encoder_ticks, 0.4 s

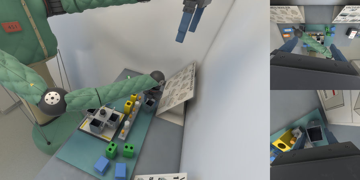R joints 65 -7 -77 61 -120 91 155, 813 301 85, 0 0 -100, 100 -1 0, 62. L joints 105 29 -81 73 98 -109 46, 912 159 609, 0 0 -100, 0 -100 0, 110. Torso joints 754. Base. Camera 1001 -279 740, -35 64 -68, 82 56 11
2793,1968,1172,2740,686,3082,3815,62,3243,2374,1130,2875,3159,808,2576,110,754,0,0,2048

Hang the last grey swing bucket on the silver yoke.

2795,1969,1173,2744,686,3082,3817,40,3243,2374,1130,2875,3159,808,2576,110,754,0,0,2048
